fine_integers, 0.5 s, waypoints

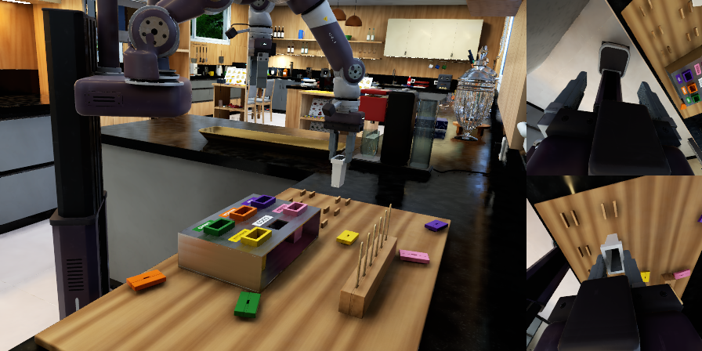R 541 -169 165, 1 1 -100, 76 -64 0, 33. L 348 40 337, 0 0 -100, 0 -100 0, 94. Base. Camera 93 -1193 404, 22 94 -27, 98 -21 6
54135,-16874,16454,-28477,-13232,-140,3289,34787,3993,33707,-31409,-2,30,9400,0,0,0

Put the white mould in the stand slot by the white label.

40654,-32055,19828,-28468,-13215,24,2189,34834,3889,33707,-31397,-3,21,9400,14,-1,1
